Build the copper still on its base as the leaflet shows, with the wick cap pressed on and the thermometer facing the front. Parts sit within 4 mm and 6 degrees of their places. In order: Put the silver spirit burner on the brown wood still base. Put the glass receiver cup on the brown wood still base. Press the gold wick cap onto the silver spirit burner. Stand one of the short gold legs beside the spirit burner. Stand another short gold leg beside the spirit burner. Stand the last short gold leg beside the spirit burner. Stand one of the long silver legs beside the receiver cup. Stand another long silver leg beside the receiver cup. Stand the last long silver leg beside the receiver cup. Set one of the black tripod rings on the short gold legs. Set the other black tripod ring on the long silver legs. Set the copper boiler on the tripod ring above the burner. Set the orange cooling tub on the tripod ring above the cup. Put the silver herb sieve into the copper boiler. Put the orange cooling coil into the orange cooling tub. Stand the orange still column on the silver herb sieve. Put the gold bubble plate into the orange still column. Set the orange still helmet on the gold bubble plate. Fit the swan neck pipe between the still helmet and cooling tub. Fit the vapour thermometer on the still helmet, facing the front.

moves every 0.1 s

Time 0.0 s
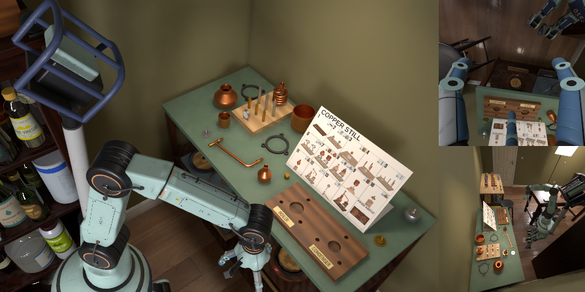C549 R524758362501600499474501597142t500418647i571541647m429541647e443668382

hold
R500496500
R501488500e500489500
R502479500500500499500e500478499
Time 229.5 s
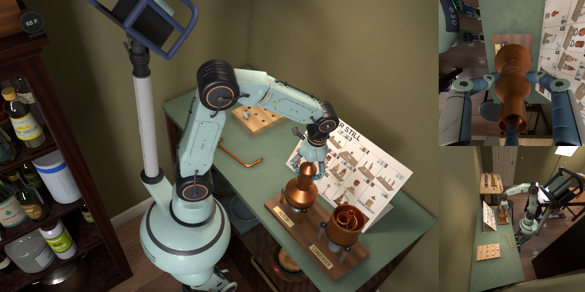C549 R578756449500600499600500509051t500468646i530518647m471517646e500655440

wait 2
Rt500512496i485489494m515491494
R500499500t500504499i495496499m505497499
Rt500499500i501501500m499501500
R500497500t500497500i502502500m497502500
R500492500t500495500i504502500m496502500
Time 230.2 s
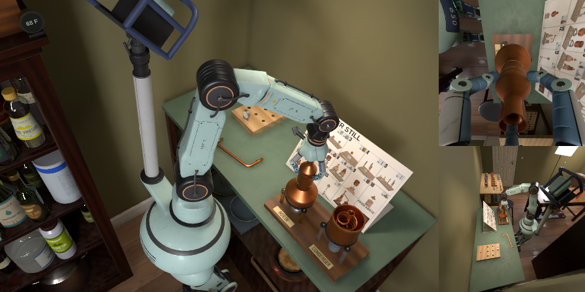C549 R578755449500600499600500509057t500465647i532519647m469519647e500655440

R500486500t500487500i510505500m490506500
R499480500t500489500m491505500
R500475500t500494500i504502500m494503500
R500472500m499500500
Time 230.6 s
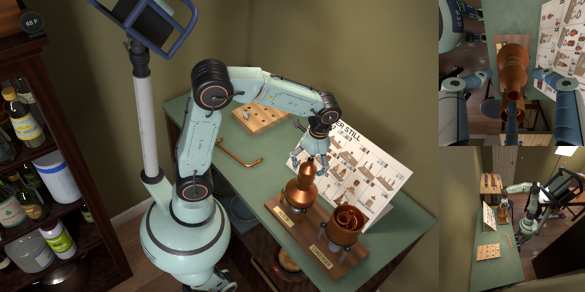C549 R578745449500600499600500509076t500454647i540523647m460523647e497654439

R500472500
R500476500
R500482500
R500491500
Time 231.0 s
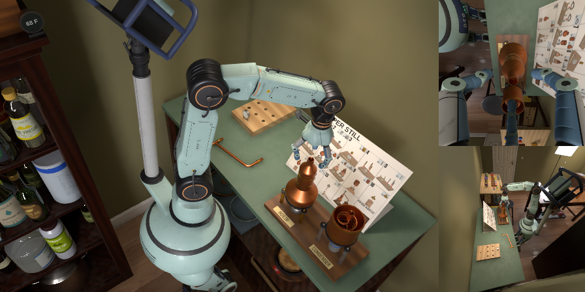C549 R578736449500600499600500509075t500454647i540523647m461523647e494654439

R501497500
hold
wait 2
Rt500495501i504502501m495503501
Rt500483503i515508503m485509503
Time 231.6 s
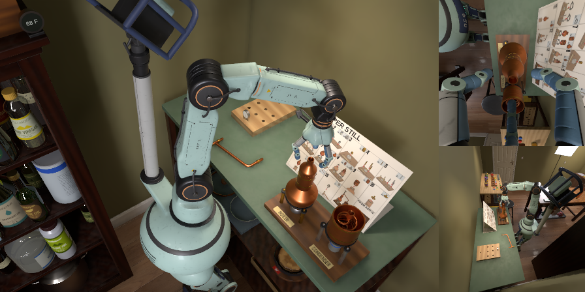C549 R578736449500600499600500509077t500453647i540523647m460523647e494654439

Rt500472502i525514501m475514501
Rt500471498i526515498m474515498
hold
Rt500490498
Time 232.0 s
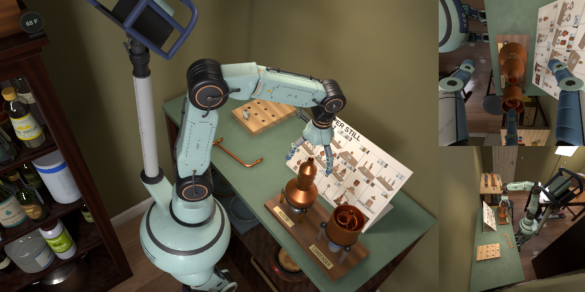C549 R578736449500600499600500509141t500421647i568539648m432539647e494654439

Rt500496499i503502499
Rt500499500
R499498501t500506500i495497500m505497500
R496491504500497500500t500513500i490494500m511494500
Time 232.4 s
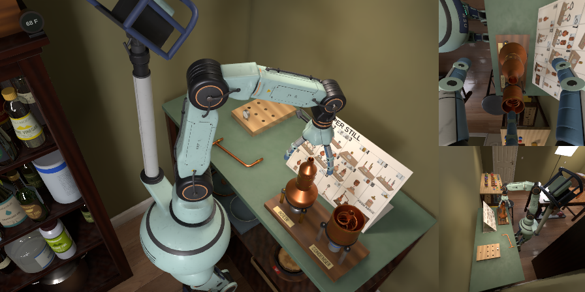C549 R578736449500600499600500509142t500418647i571541647m430541647e494654439

R491484510500493500500t500512500i490494500m510494500
R481487521500490500500t500509500i491495500m509494500
R472496531500488500500t500506500i491495500m510494500
R468505536500485500500t500505500i491495500m510494500
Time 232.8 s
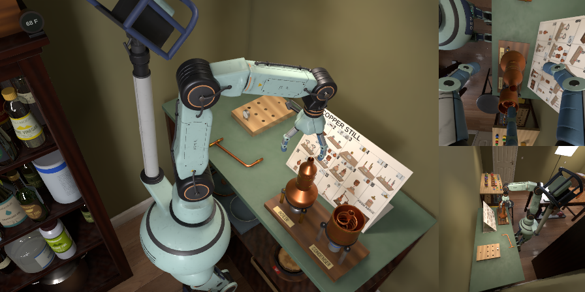C549 R570731458501600499597500522115t500433647i557532647m444532647e487653438

R467511537500484500500t500505500i491495500m510495500
R467516536501483501500t500507500i491495500m510495500
R468518536501482501500t500508500i490495500m510494500
R469518535501482501500t500508500i490495500m510494498
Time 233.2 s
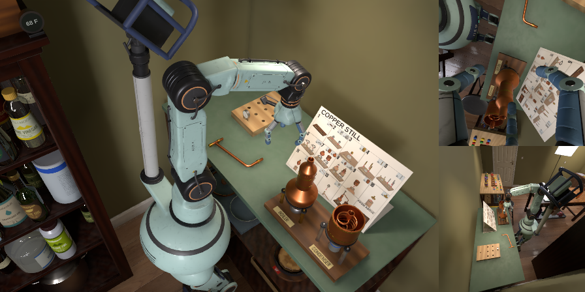C549 R556737474501600499589500547091t500442647i545526647m456525647e481653435

R470518534501482501500t500508499i490494496m510494493
R470519533501482500500t500508500i490494492m510494490
R471519532501482500500t500508499i489493487m511494488
R472518532501482501500t500512495i490494489m510494492
